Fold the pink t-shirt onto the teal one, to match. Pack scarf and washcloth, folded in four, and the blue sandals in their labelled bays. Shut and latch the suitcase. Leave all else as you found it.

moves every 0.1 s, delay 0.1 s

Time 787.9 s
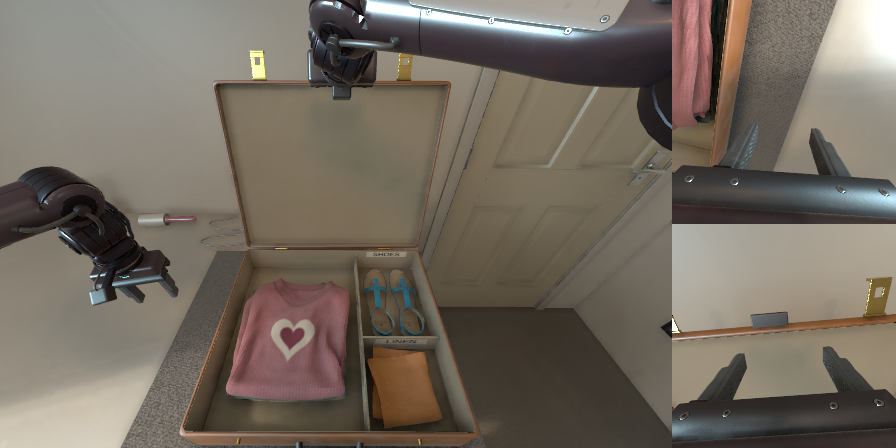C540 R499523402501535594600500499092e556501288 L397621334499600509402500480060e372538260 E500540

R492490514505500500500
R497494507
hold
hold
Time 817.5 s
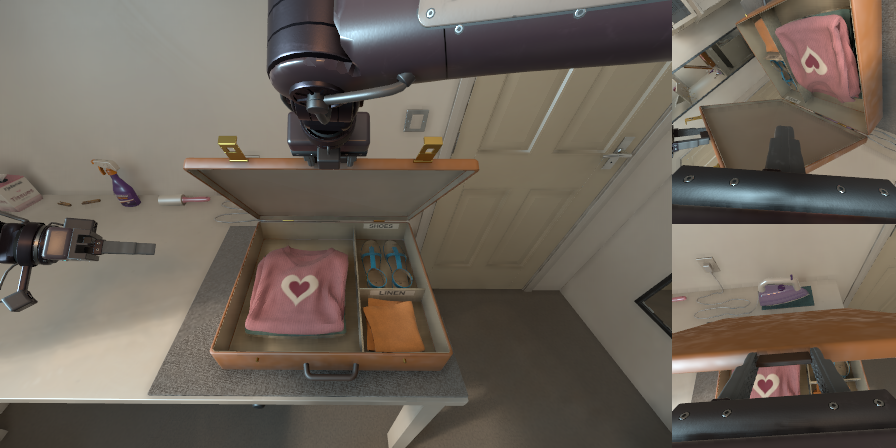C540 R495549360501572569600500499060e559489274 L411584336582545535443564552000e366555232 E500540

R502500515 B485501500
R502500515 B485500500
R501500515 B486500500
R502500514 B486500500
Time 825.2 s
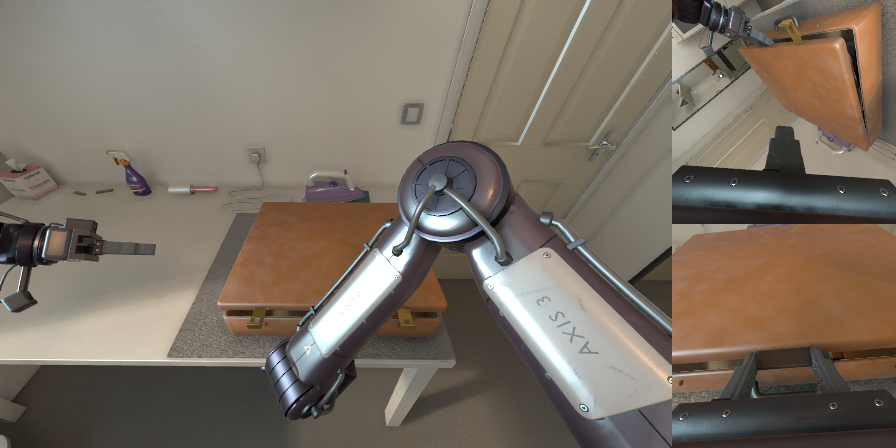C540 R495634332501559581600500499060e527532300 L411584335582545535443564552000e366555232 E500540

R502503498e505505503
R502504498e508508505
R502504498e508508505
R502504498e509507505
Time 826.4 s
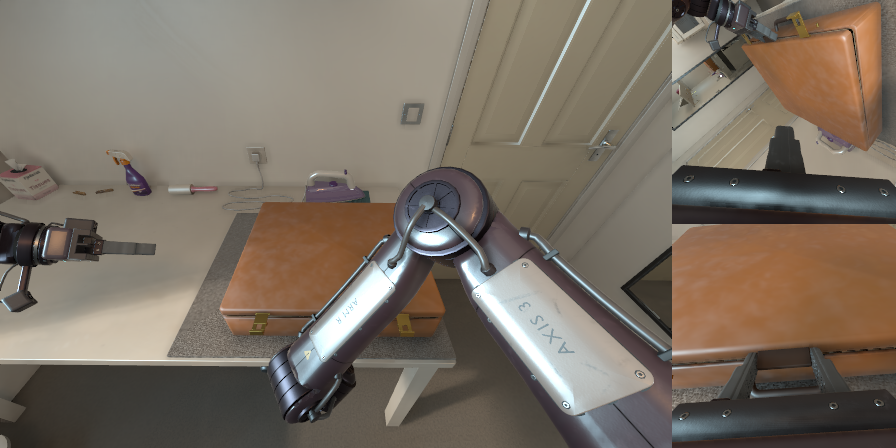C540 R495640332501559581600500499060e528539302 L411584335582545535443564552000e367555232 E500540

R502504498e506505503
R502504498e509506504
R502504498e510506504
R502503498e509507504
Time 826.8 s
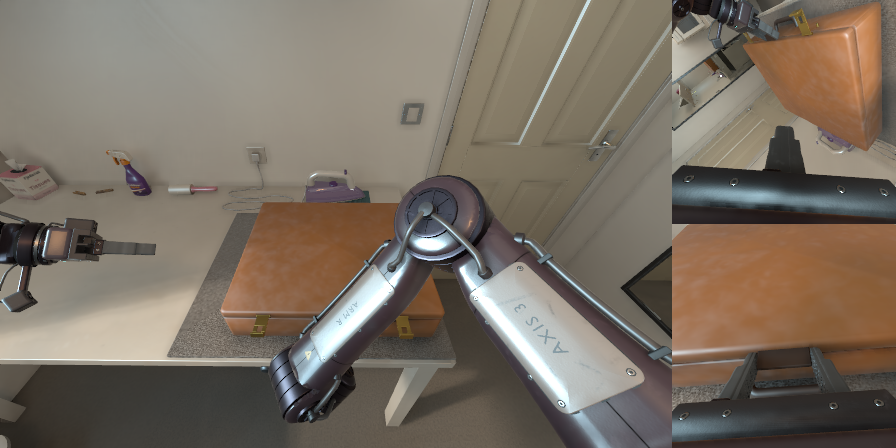C540 R495642331501559581600500499060e530543303 L411584335582545535443564552000e367555232 E500540

R502503498
R502503498
hold
hold
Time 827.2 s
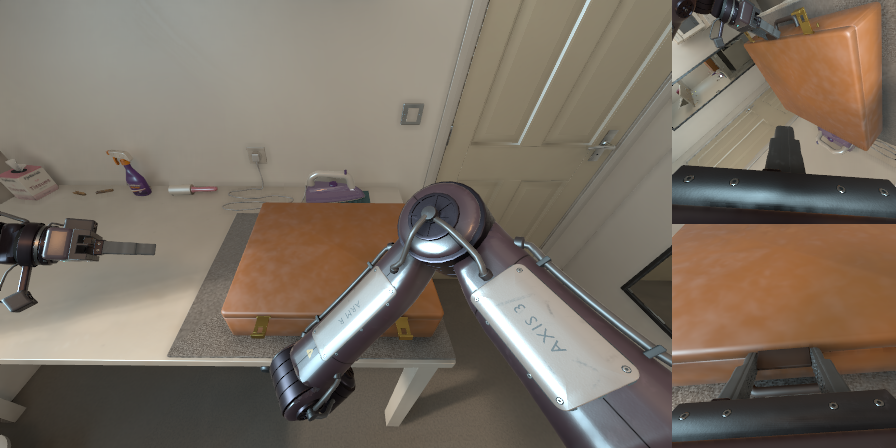C540 R495643332501559581600500499060e531544304 L411584335582545535443564552000e367555233 E500540

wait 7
R501499499500500500500
hold
hold
hold
hold
hold
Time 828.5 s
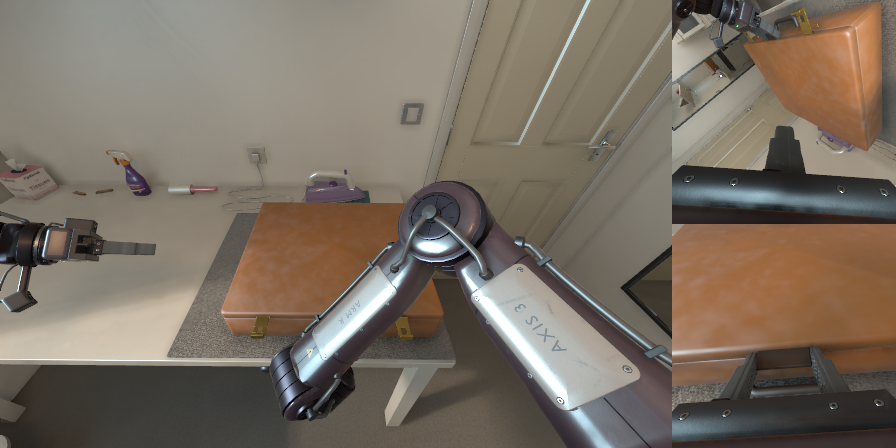C540 R495643331501559581600500499060e531544304 L411584335582545535443564552000e366555232 E500540

hold
hold
R501499499500500500516
hold
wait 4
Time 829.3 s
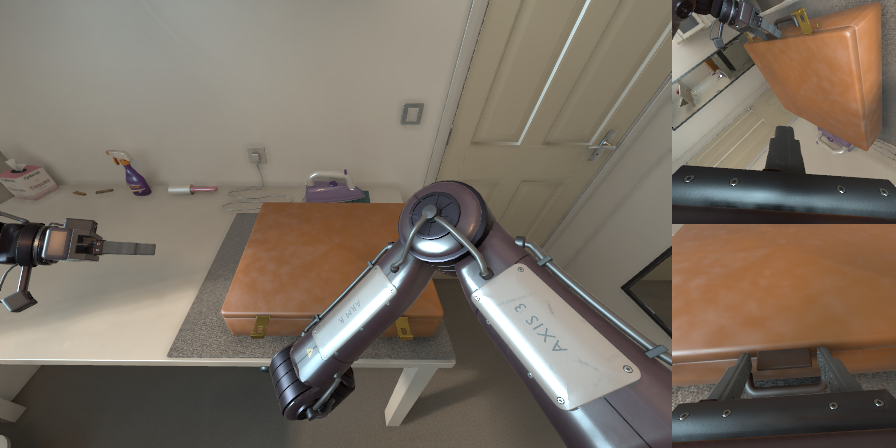C540 R495643331501559581600500499076e531544304 L411584335582545535443564552000e366555232 E500540

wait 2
R500498493500500501500 L504503496499498503500
R500495487 L508507494498496507500
R500491483e488494495 L511511492497494510500
R502489483499500500494e482484491 L514514490497493511500
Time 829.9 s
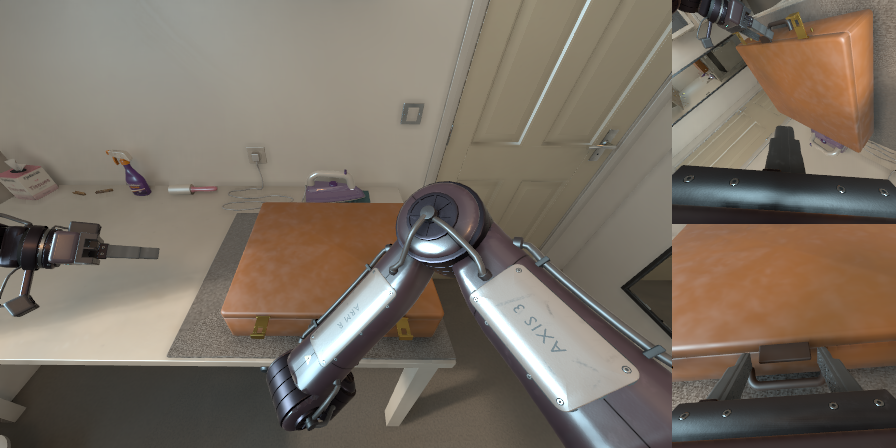C540 R495641327501559580600500499076e528543303 L414587333576553538435560547000e367557229 E500540

R505488485498500500500e492480494 L516515490497493511500
R507488488496500500486e507483500 L517517490497494511500
R510487492494500500500e514479501 L520518491497494511500
R512487495493500500479e515471498 L523519491497494511500
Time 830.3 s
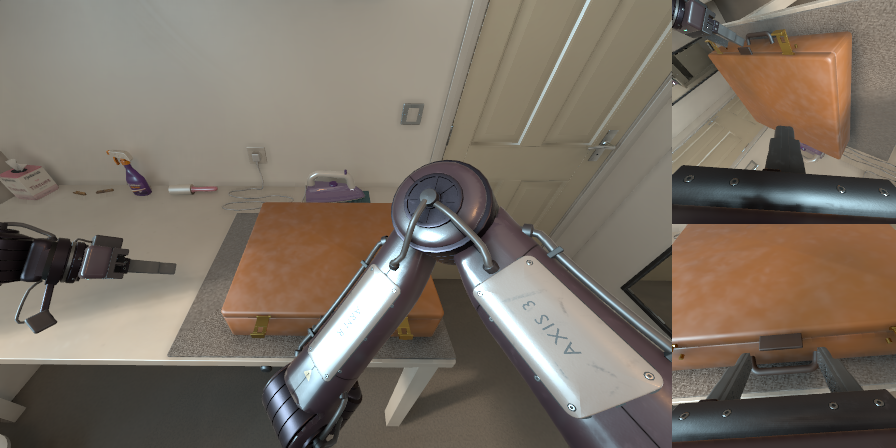C540 R498636322501564577600500499066e529534302 L421595330562566543421549537000e367560226 E500540

R513488495493500500500 L524520490497494510500
R514487495493500500492 L523520490497494510500
R515488496493500500500 L524520491497494510500
R516489498494500500493 L524521491496494511500
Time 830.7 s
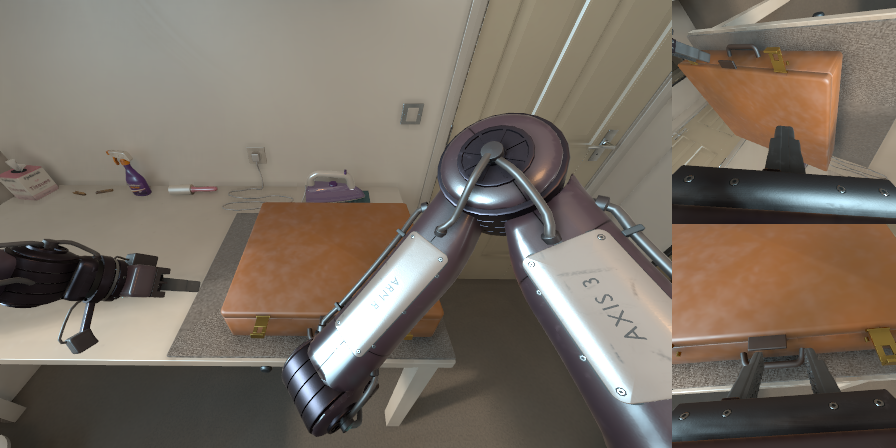C540 R503630321500572570600500499047e540524302 L431604326547577544412538528000e367558229 E500540

R518492498494500500500 L523521491496494511500
R518494497493500501491 L522520492497494510500
R519496496492500501500 L521520492498494510500
R521499495492500500491 L520520492497494510500
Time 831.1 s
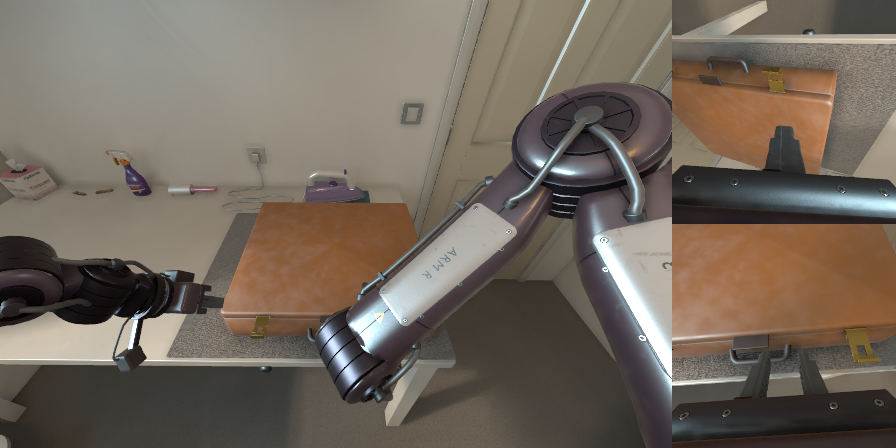C540 R511627320500579562600501499031e556519301 L440614323529585544404524517000e366549241 E500540

R524501495492500500500 L518519493497494509500
R527503496491500500490e541495491 L517519493498495508500
R530504497491500500500e548500488 L517519493498495508500
R532504496491500500495e557513487 L516519493497495508500
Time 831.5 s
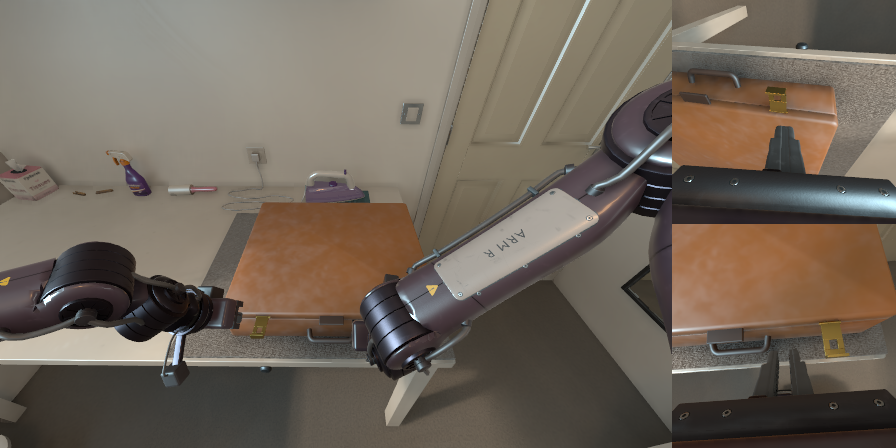C540 R522629318500586551600500499012e574518297 L447623320514590542401512508000e372540262 E500540

R532505496491500500500e561524485 L515517494497496508500
R530506496492500500495e555528482 L513515495498496507500
R524506497494500500500e542526483 L509512496499497505500
R518505497496500500500e530520485 L506508497499498504500
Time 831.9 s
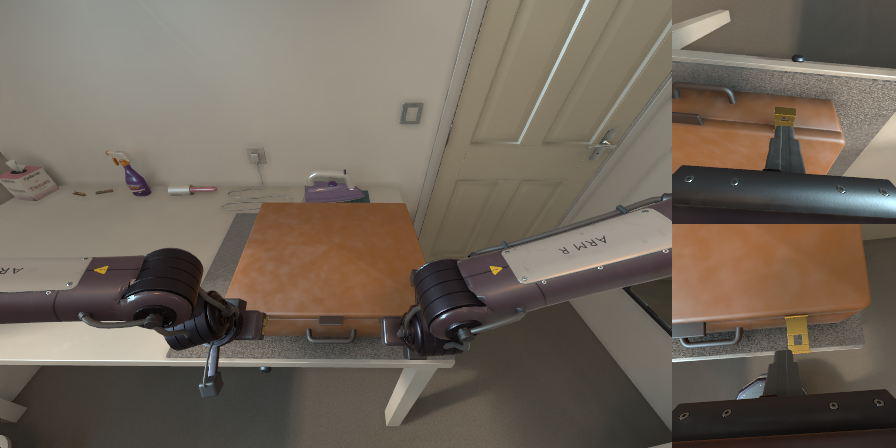C540 R534631317500592540600501499000e596528289 L452630318503592540400502502000e383535280 E500540

R509502498498500500500e516511491 L502504498
R503500499e505503497
Re499501501
hold
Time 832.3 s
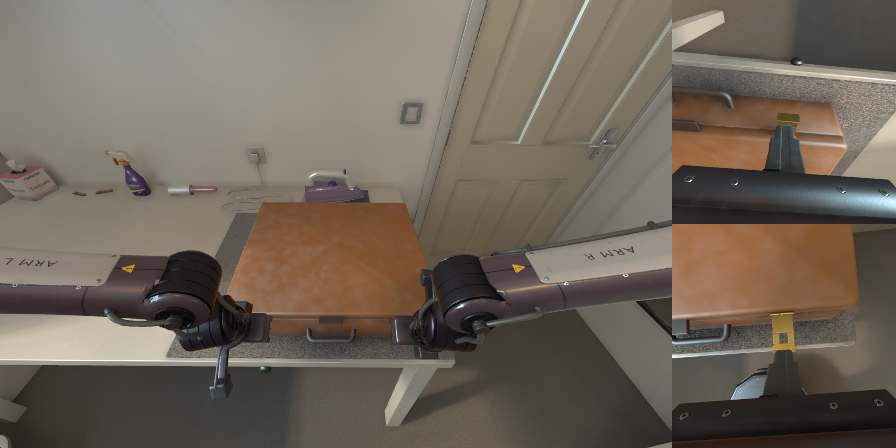C540 R536632317500592538600501499000e601531287 L453631318501592539400500502000e386535283 E500540

hold
hold
hold
R500499499 L500500499
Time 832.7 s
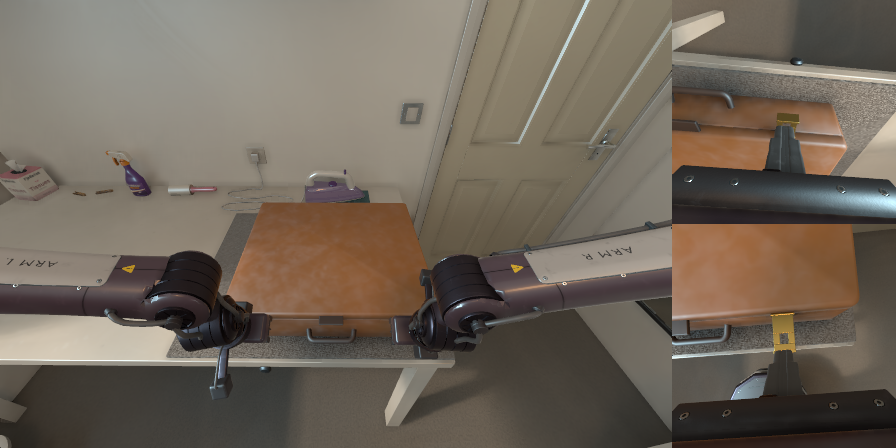C540 R536632317500592538600501499000e601531287 L453631318501592539400500502000e386535283 E500540

R499499499
hold
L500500499
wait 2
R500500500 L500500499
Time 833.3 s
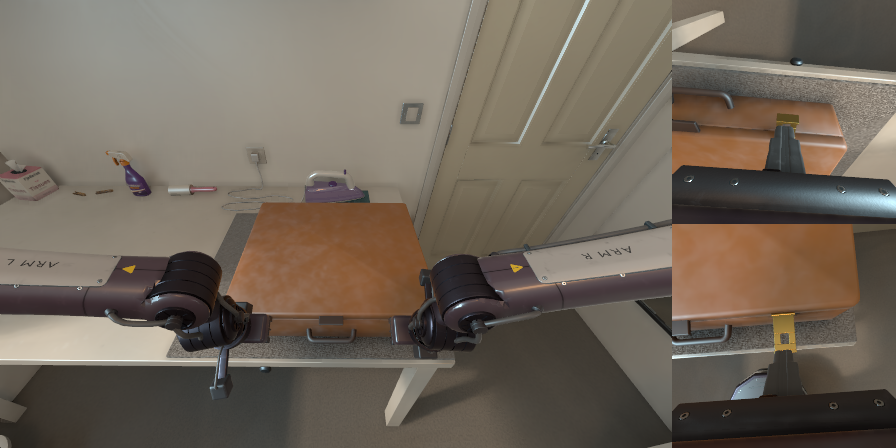C540 R536632317500592538600501499000e601531287 L453631318501592539400500502000e386535283 E500540

R500501501 L500502501
R501503502 L499504502500499500500
R501504502 L499504502
R500504502 L499504501
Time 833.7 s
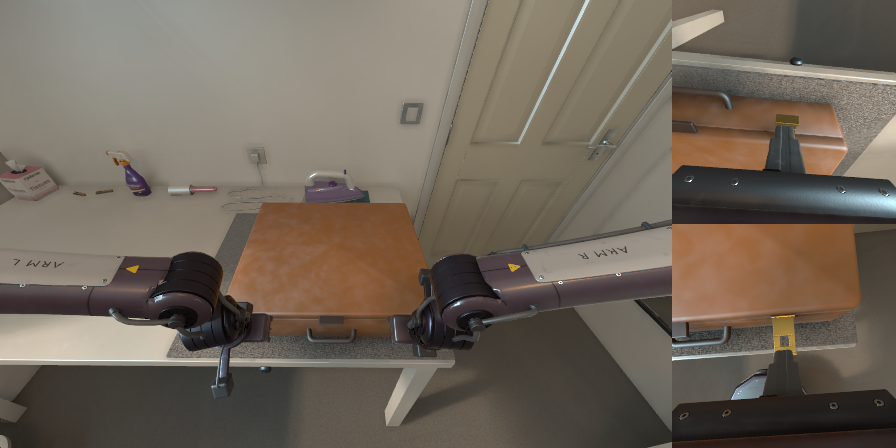C540 R536633318500592539600501499000e601532287 L452633319500592539400500501000e386536283 E500540

R500503501501501499500 L500504500
R500503500 L500505500
R500504500 L499505500
R500505500 L499505499501500500500
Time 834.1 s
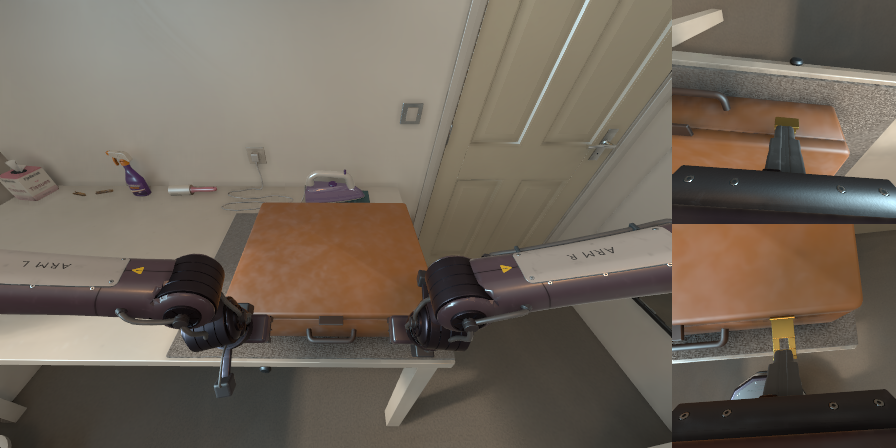C540 R537635319501592539600500498000e600533289 L452635320501592539400500501000e386537284 E500540

R500505499501500500500e502508501 L500504499
R500504498502500500500e504510500 L501504499502500500500
R501504498502500500500e503509500 L501504498
R500505497502500500500e503509500 L501505498502500500500
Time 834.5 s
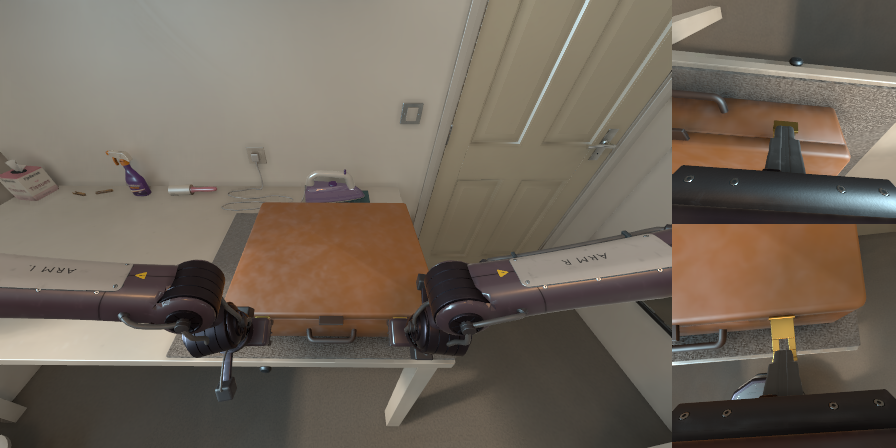C540 R537638319501591541600500498000e600536289 L452637320500591541400500501000e386539284 E500540

R500504498502500500500e501508501 L500505498502500500500
R500504498502500500500 L500505498502500500500e499509501
R500505499502500500500 L500504499502500500500e498510500
R500505499502500500500 L500505499502500500500e498509499
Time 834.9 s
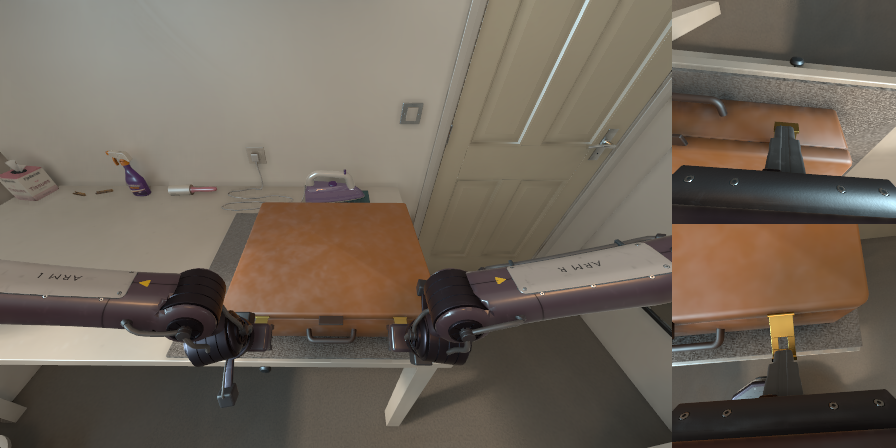C540 R537640318501590544600500498000e600539290 L452640319500590544400500501000e386542284 E500540

R500505499502500500500 L500505499503500500500e499508501
R500505499503500500500 L500505499e499507500
R500505500 L500504499502500500500e499506501
R500505500502500500500e502510500 L500504500502500500500e499505500
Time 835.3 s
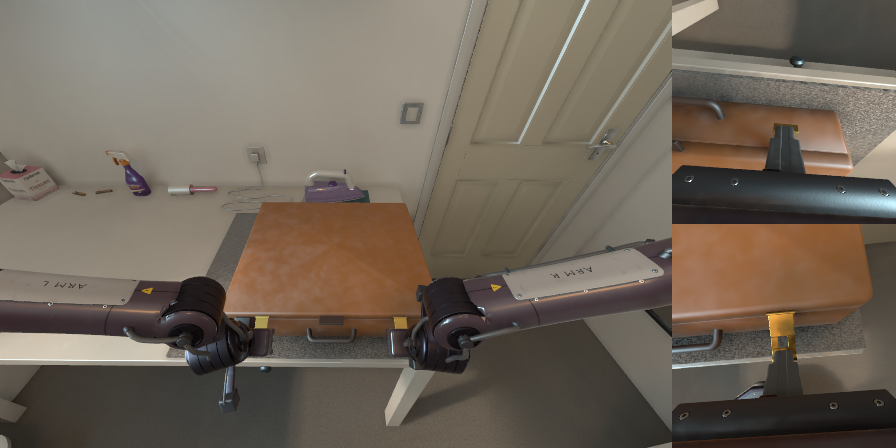C540 R536642318501589546600500498000e600541290 L452642319500588547400500501000e385545284 E500540

R500504500503500500500e504513499 L500505500502500500500
R501505500e503510500 L500505501502500500500
R501505501502500500500e503509498 L500504501503500500500
R500504501503500500500 L500504500
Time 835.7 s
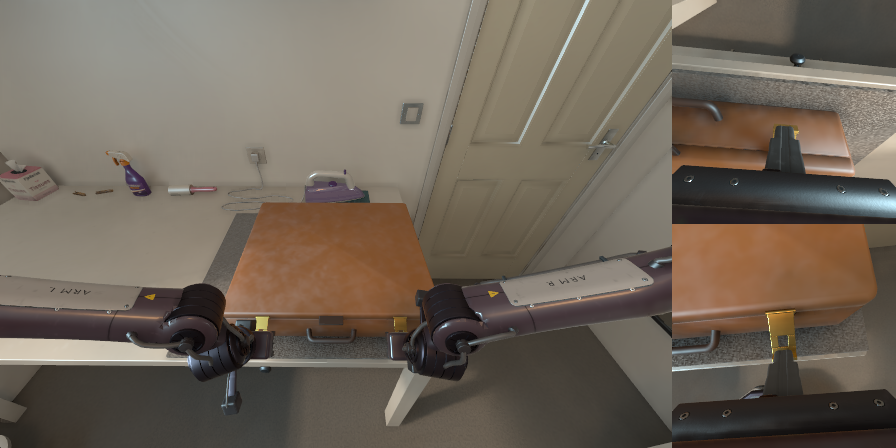C540 R537645319501587549600500498000e601546290 L452645320500587550400500501000e385547284 E500540

R500504501 L500505501502500500500e499507498
R500505501502500500500 L500505501502500500500e497510497
R500504502502500500500 L500504502503500500500e498509497
R500504501502500500500 L501504502503500500500e498508499
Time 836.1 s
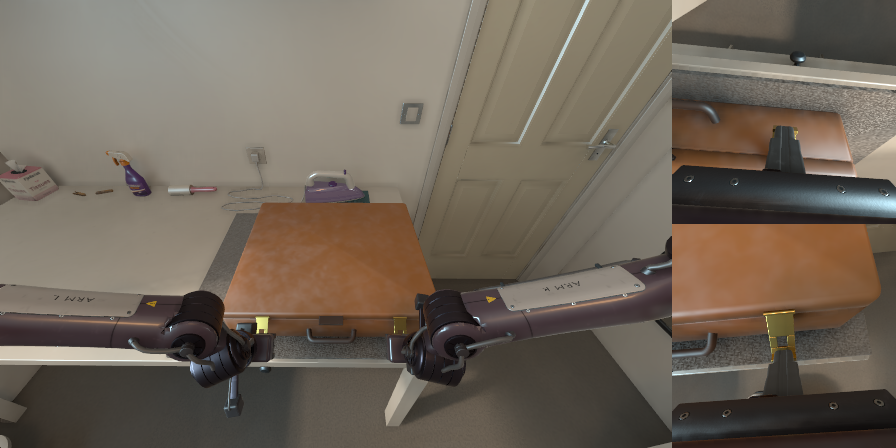C540 R537647320501585552600500498000e601547290 L452647321500585552400500501000e384550283 E500540

R500504501503500500500 L501504502502500500500e500507498
R500504502e502506500 L501504502502500500500
R500504503502500500500e503509497 L500504502502500500500
R500504503503500500500e504509498 L500503503503500500500
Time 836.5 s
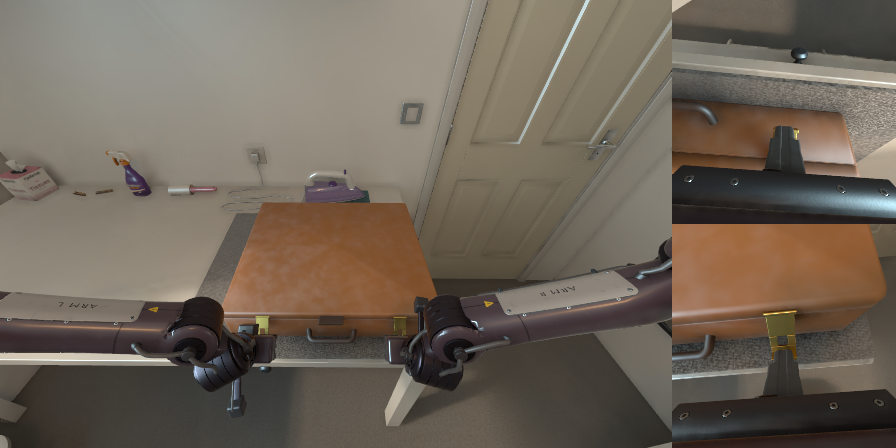C540 R537649322501583555600500498000e602550290 L452649322500584555400500501000e384553283 E500540

R500504502e504508497 L500503503503500500500e498506498
R500503502502500500500 L500503502502500500500e496509496
R500502503502500500500 L500502502e497508496
L500501501501500500500
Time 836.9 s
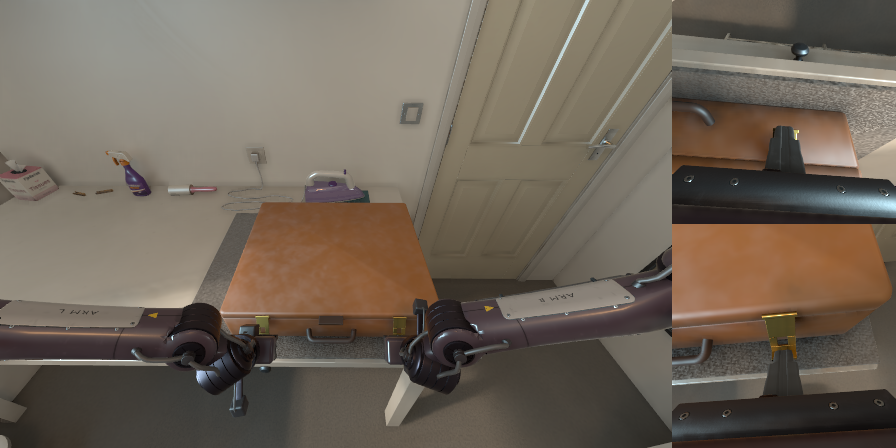C540 R537651323501582558600500498000e603553289 L452651324500582557400499500000e382555281 E500540

hold
hold
hold
R500500499501500500500 L501500500
R500501500 L501501501501501499500
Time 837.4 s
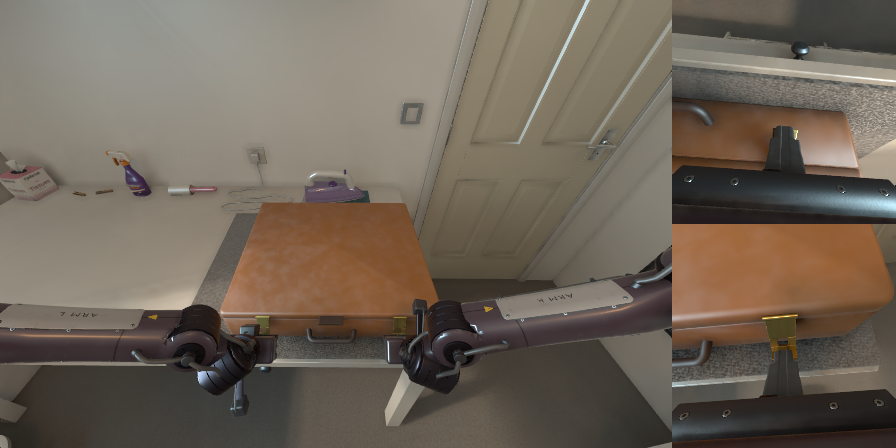C540 R537651323501582558600500498000e603553289 L452651324500582558400499500000e382556281 E500540

R500501501501499500500 L500501502502501499500
R500501502502499500500e505505496 L500501502
R500501502e506508495 L500501502501500500500
R500501501501500501500e505505496 L501501502502500500500
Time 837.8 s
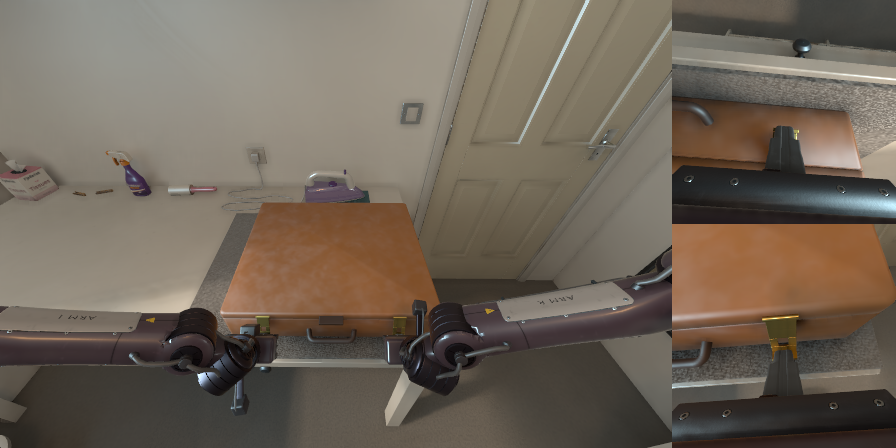C540 R537652324501580560600500499000e604555287 L453652325501581559400500501000e382556280 E500540

R500501502502500501500e503502498 L500501502
R500502502e500502499 L500501502501500500500e499504499
R500501502501500500500 L500501502501500500500e499506497
R500500502502500500500 L500501502502500500500e498507496
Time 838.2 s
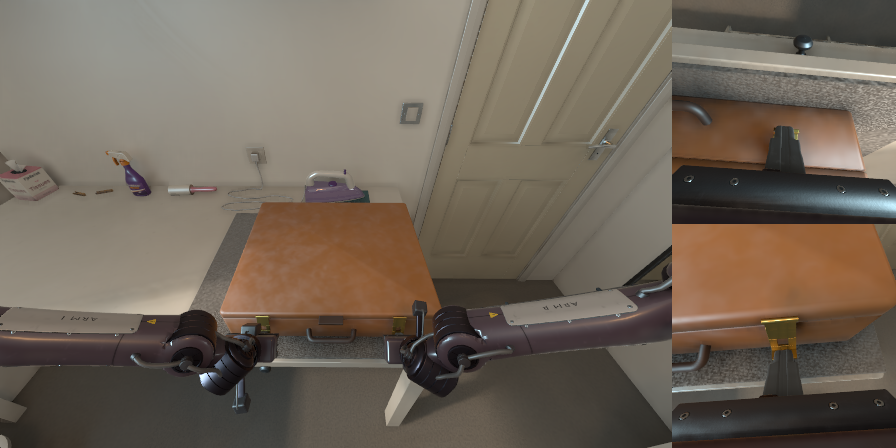C540 R536652325500579561600500499000e605555287 L452652327501579561400500501000e381557280 E500540

R500501502 L500500502
R500501502501500500500 L500500502
R500501502501500500500 L500500502502501500500
R500500502502500500500 L500501502
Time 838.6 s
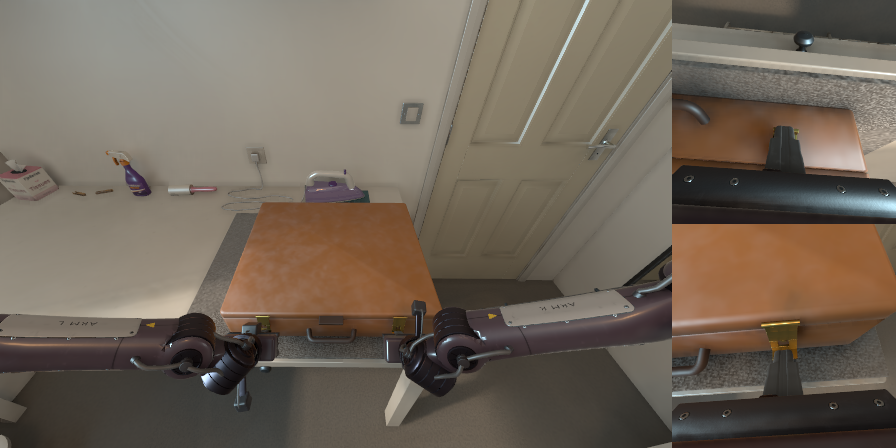C540 R536653327501578563600500499000e604555287 L452653328501578563400500502000e381558279 E500540

R500500502 L500501502501500500500
R500500502e500503498 L501501502501500500500
R500501502501500500500e503505498 L501500502
R501501502e503505497 L500500502501500500500
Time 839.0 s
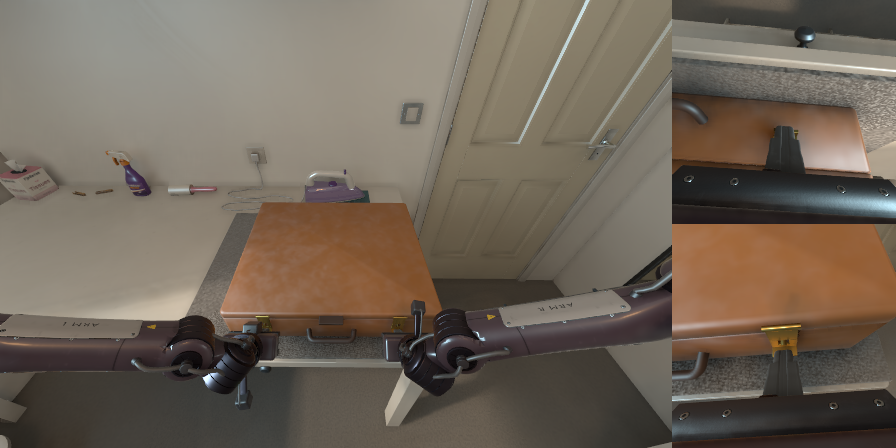C540 R536653328501577564600500499000e605556287 L453653329501577564400500502000e382558280 E500540

R501500502e502504497 L500500502
R500500502 L500500502
R500500503 L500500503
R500500505 L500500504
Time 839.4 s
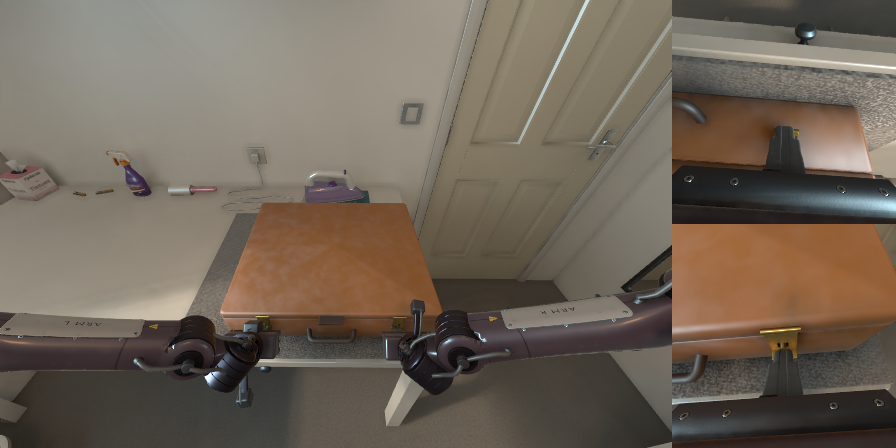C540 R537654329501577564600500499000e605558286 L453654331501577564400500502000e382558281 E500540

L500500505
hold
hold
hold
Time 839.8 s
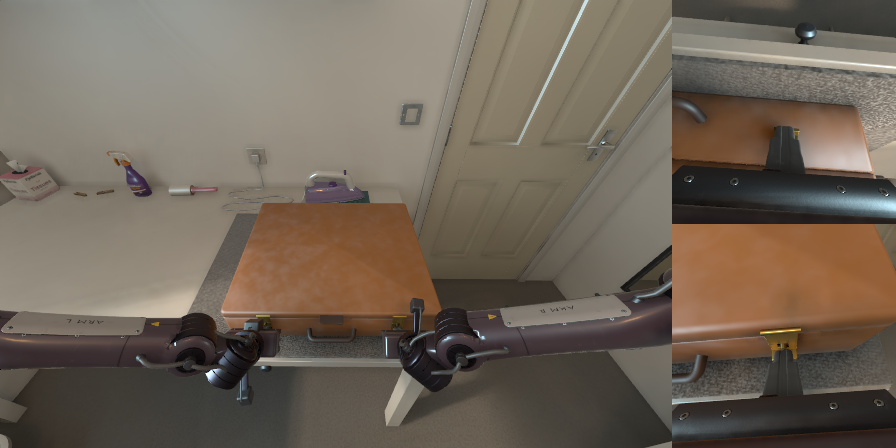C540 R537654330501577564600500499000e605558287 L453654331501577564400500502000e382558281 E500540

hold
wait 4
R499493499500500500500 L500494497500499500500
R498486492499500500510 L500487491499499500510
R501479484497500500500 L498479485496500500500
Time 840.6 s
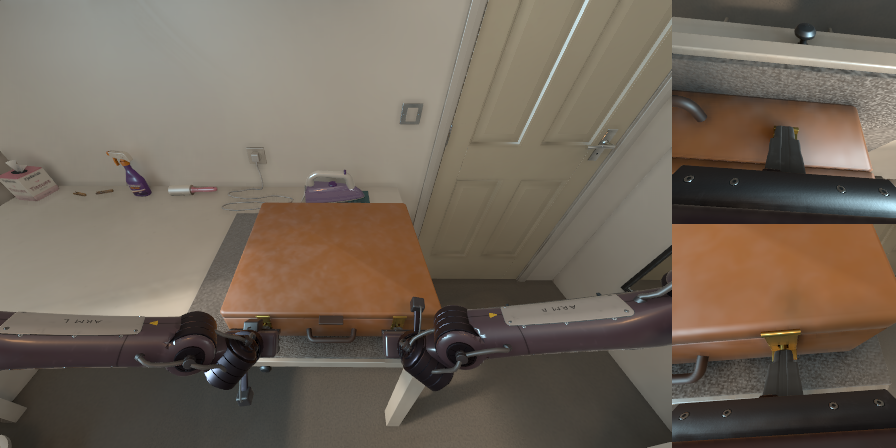C540 R536651328501578563600500499000e606558284 L453651329501578563400500501000e381558278 E500540

R507474479495500500526 L492474480494500500526
R514474478493500500500 L486474480493499500500
R519474481492500500535 L482476482492499500540
R522476484491500500500 L479477484491500500529
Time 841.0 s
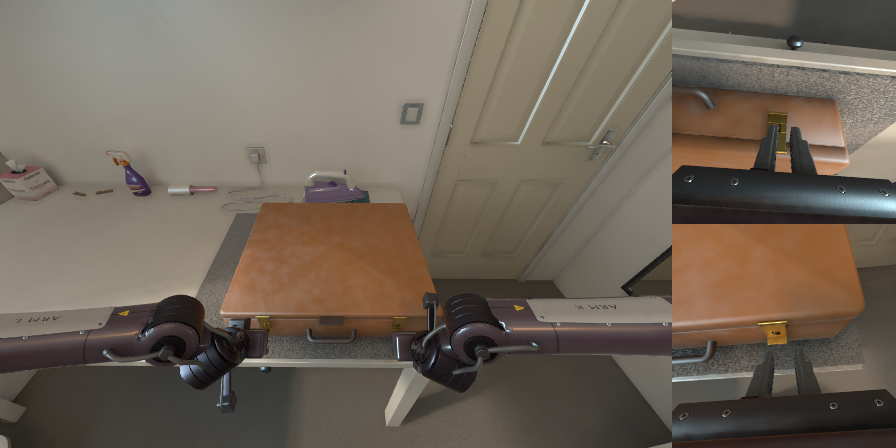C540 R543639319500584554600500500043e613554278 L446639321501585553400501501035e375554271 E500540

R524478486490501500521 L478478484490500501529
R524479486491502500500 L478479484491499500500
R525481487492502500513 L477480485491497500514
R526482489492503500500 L476482487492496500500
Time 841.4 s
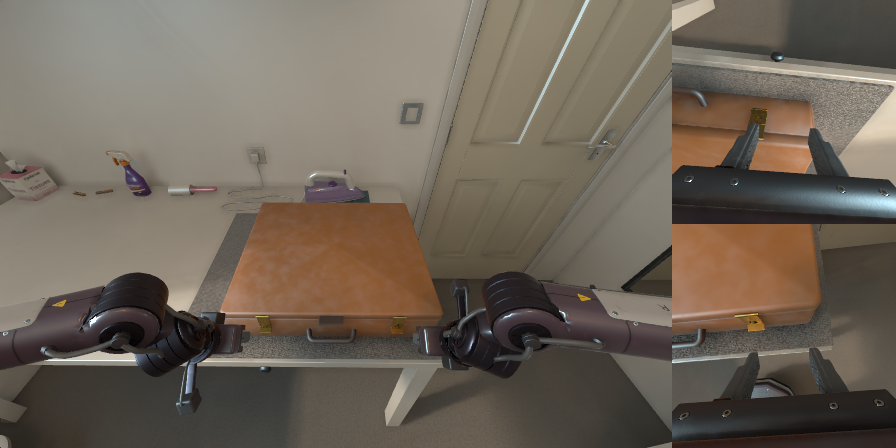C540 R552631314501590543600501497070e621549265 L437631315500590543400501499070e370550260 E500540

R528483492492504500514 L475483490492496500513
R529483494492505500500 L472484494492495500500
R530485495493505500511 L471485496493495500511
R530487497493505500500 L472487497493496500500
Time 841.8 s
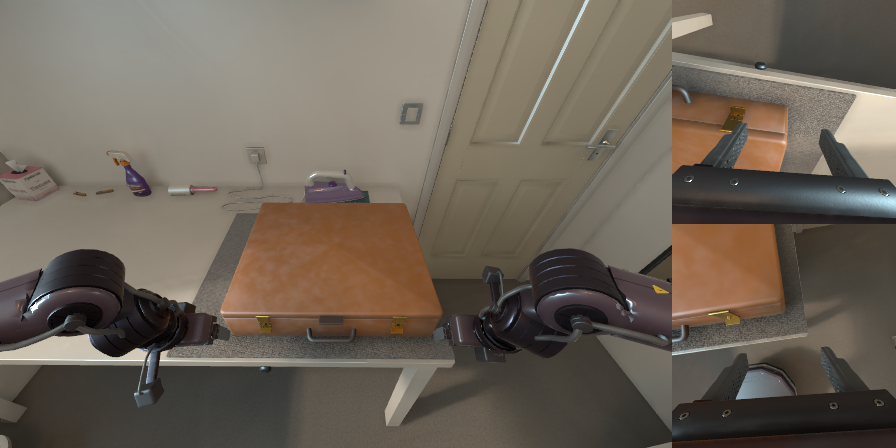C540 R565624311503594533600501491095e625548253 L426624313498595533400501492094e367549249 E500540

R528489498494504500505 L474489498494496500506
R523491499495503500500 L479492500495497500500
R517494499496502500500 L484494500496497500500
R509497500 L492496500
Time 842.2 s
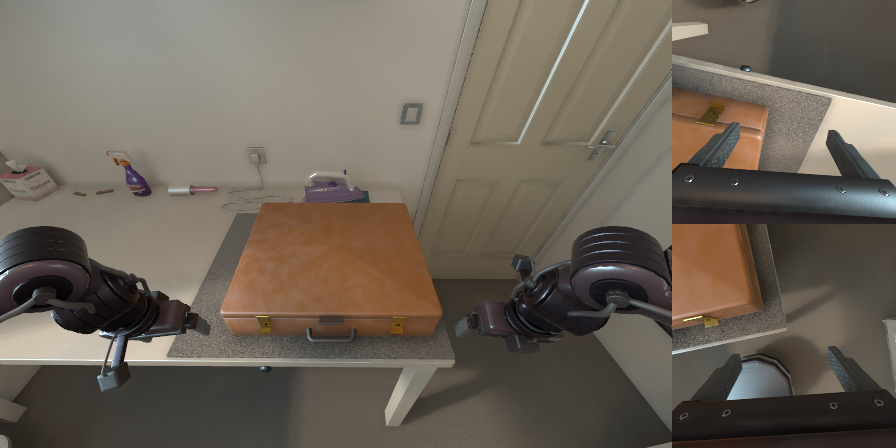C540 R575620311503597525599500486100e627548246 L416621313497597525401500487100e366549245 E500540

R503499499500501500500
hold
hold
hold
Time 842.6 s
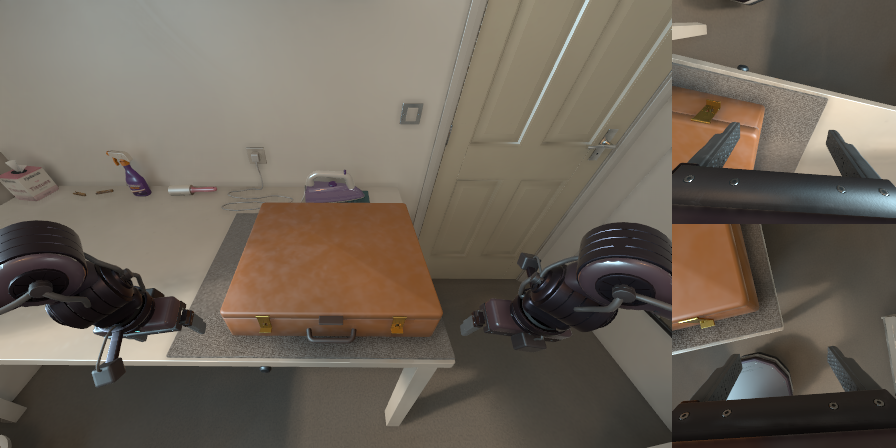C540 R575620311503597525599500485100e627548245 L416620313497597524401500487100e366549245 E500540

hold
L499500499
R499500500
L499500499
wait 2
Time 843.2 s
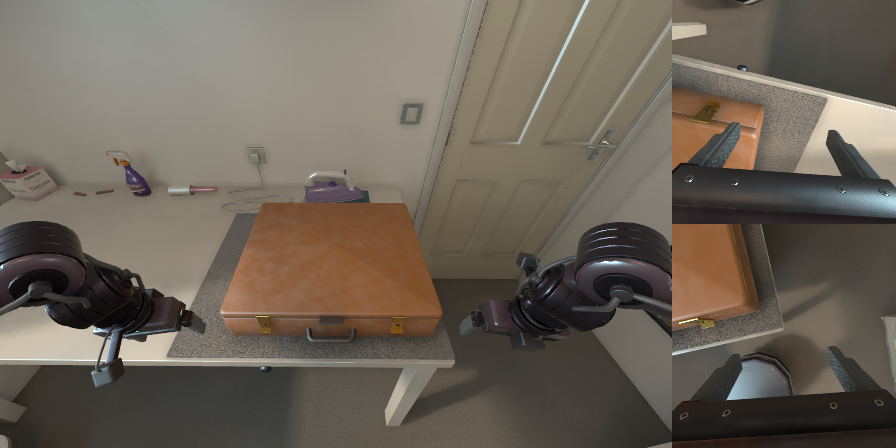C540 R575620311503597525599500485100e627548246 L415620313497597524401500487100e366549245 E500540

hold
hold
hold
hold
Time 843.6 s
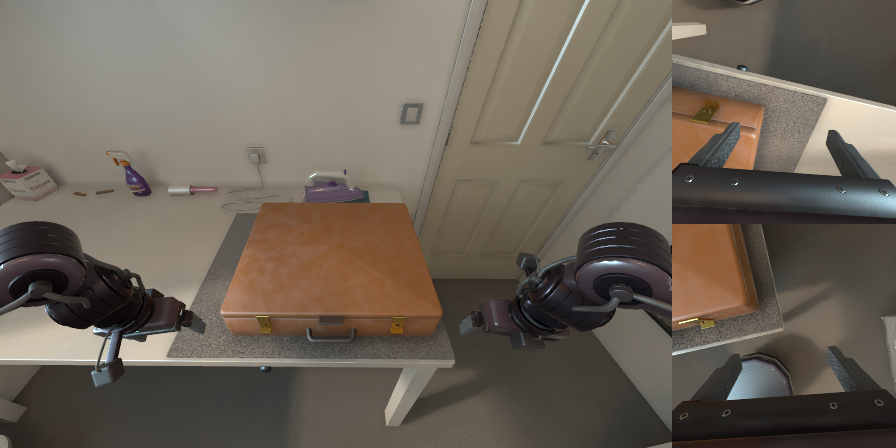C540 R575620311503597525599500485100e627548246 L415620313497597524401500487100e366549245 E500540

hold
hold
hold
hold
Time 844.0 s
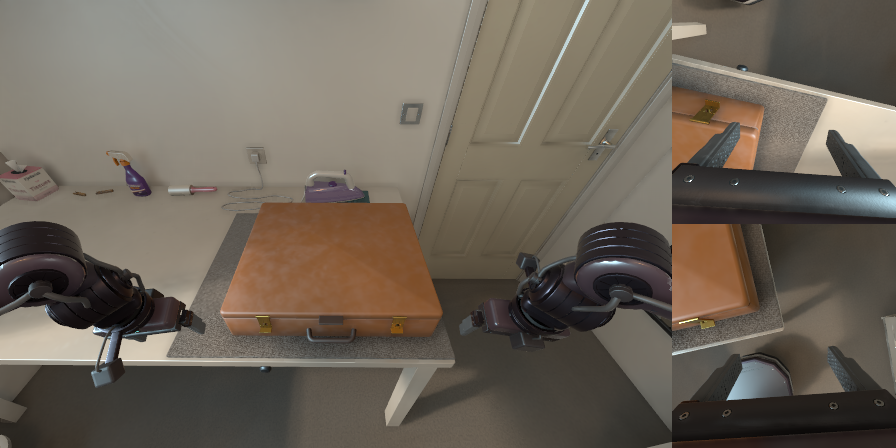C540 R575620311503597525599500485100e627548246 L415620313497597524401500487100e366549245 E500540

done
